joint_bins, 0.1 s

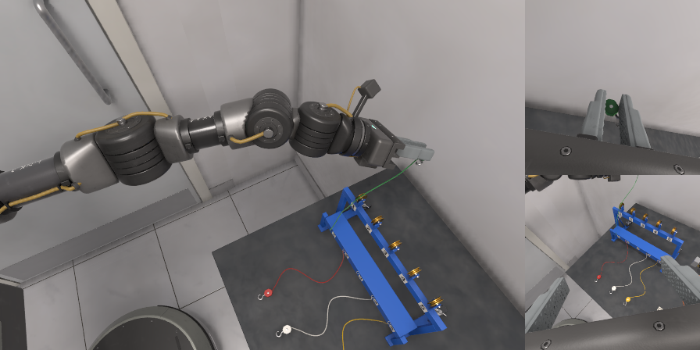R joints 119 56 -76 120 -65 13 -62, 520 -209 408, 51 59 -62, 76 -64 2, 110. L joints 87 1 -65 27 -26 -6 -81, 909 40 276, 84 -45 -31, -26 -83 49, 17. Torso joints 666. Camera 544 -142 770, 15 48 -87, 90 -43 -8

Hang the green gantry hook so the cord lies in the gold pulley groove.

128 128 128 128 128 128 128 255 123 127 132 127 136 129 132 0 128
